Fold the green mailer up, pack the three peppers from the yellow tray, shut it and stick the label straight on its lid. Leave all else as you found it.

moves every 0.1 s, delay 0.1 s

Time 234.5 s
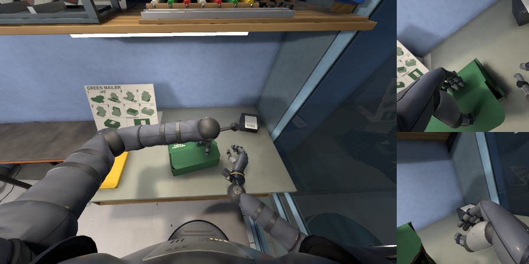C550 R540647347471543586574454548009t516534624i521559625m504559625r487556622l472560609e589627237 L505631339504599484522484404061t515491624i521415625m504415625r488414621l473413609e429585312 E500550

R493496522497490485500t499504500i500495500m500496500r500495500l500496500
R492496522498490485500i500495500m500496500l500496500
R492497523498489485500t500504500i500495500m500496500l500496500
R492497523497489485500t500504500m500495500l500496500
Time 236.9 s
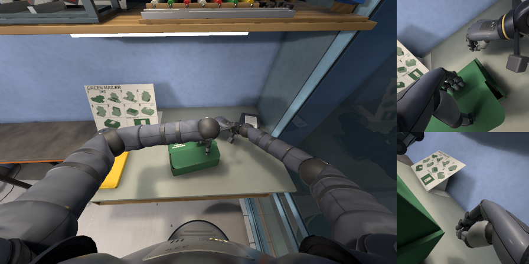C550 R516652385456586527433449554000t514542623i521551626m505550625r487551622l473553609e589599295 L505631339504599484522484404061t515491624i521415625m504415625r488414621l473413609e428585312 E500550

R488502499501484492500
R487503498501484492500
R486504497501484492500
R485505496501483493500
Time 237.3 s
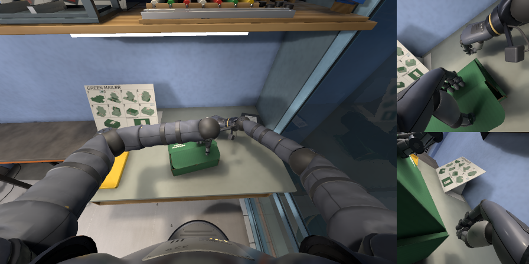C550 R511654384461590518417457535000t514542623i521551626m505550625r487551622l473553609e581596302 L505631339504599484522484404061t515491624i521415625m504415625r488414621l473413609e428585312 E500550

R483506494500483495500 Lm500501500
R482508492500483496500
R480511489500482497500
R481510488500483499500
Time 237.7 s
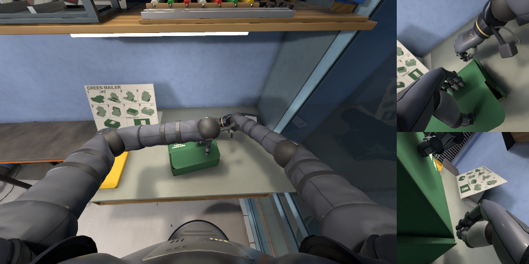C550 R503658380463593509408462512000t514542623i521551626m505550625r487551622l473553609e566594308 L505631339504599484522484404061t515491624i521415625m504415625r488414621l473413609e428585312 E500550

R487506492500489500500
hold
hold
hold
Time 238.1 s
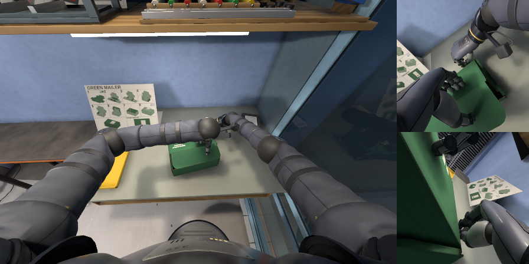C550 R500659378462593505407462503000t514542623i521551626m505550625r487551622l473553609e558592309 L505631339504599484522484404061t515491624i521415625m504415625r488414621l473413609e429585312 E500550

hold
hold
R501502494
R503504489500499500500 L500500499
